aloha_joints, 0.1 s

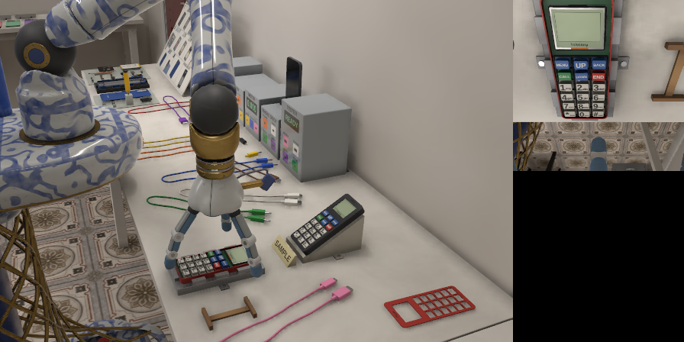R joints 21 56 -55 108 60 50 13, 271 -392 57, -1 0 -100, -50 -87 1, 142, tips 0 -82 146, 71 41 147, -70 41 147. Torso joints 590. Base. Camera 59 -1078 567, 34 83 -45, 93 -38 0
[0.361, 0.983, -0.954, 1.891, 1.053, 0.880, 0.225, 1.00, 0.000, -0.082, 0.146, 0.071, 0.041, 0.147, -0.070, 0.041, 0.147, 0.590, 0.000, 0.000, 0.000]

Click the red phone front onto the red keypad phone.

[0.350, 0.988, -0.953, 1.863, 1.040, 0.892, 0.246, 0.90, 0.000, -0.069, 0.146, 0.060, 0.035, 0.147, -0.061, 0.035, 0.147, 0.590, 0.000, 0.000, 0.000]
